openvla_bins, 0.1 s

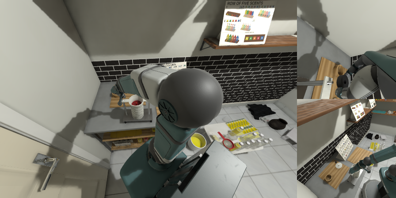R -187 -21 689, 17 36 92, -89 -35 30, 15, tips 15 27 124, 15 67 125, 6 45 62. Base. Head -39 49. Camera 1598, 0 -66 -75

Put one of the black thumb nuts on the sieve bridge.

128 130 130 128 128 128 0 128 128 128 128 128 128 128 128 128 128 128 128 128 128
